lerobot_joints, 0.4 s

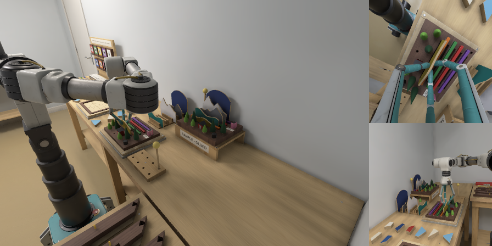R joints 83 53 -82 128 -92 91 -104, 348 -125 89, 0 6 -100, 100 -3 0, 12, tips 0 -7 199, 14 7 200, -13 7 200. Torso joints 380. Base. Camera 31 -996 554, 56 67 -48, 76 -65 -2
{"j1.pos": 83.3, "j2.pos": 52.9, "j3.pos": -82.1, "j4.pos": 128.0, "j5.pos": -92.4, "j6.pos": 90.9, "j7.pos": -103.7, "grip.pos": 7, "thumb_x.pos": 0.0, "thumb_y.pos": -7.3, "thumb_z.pos": 199.4, "index_x.pos": 13.5, "index_y.pos": 6.7, "index_z.pos": 199.8, "middle_x.pos": -12.8, "middle_y.pos": 7.4, "middle_z.pos": 200.3, "t1.pos": 379.7, "forward.pos": 0.0, "left.pos": 0.0, "turn_left.pos": 0.0}

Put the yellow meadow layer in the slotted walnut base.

{"j1.pos": 81.8, "j2.pos": 54.9, "j3.pos": -81.7, "j4.pos": 128.2, "j5.pos": -92.7, "j6.pos": 88.3, "j7.pos": -105.6, "grip.pos": 0, "thumb_x.pos": 0.0, "thumb_y.pos": 1.7, "thumb_z.pos": 196.4, "index_x.pos": 8.7, "index_y.pos": -0.4, "index_z.pos": 197.3, "middle_x.pos": -9.9, "middle_y.pos": 1.6, "middle_z.pos": 198.6, "t1.pos": 379.7, "forward.pos": 0.0, "left.pos": -0.1, "turn_left.pos": 0.0}
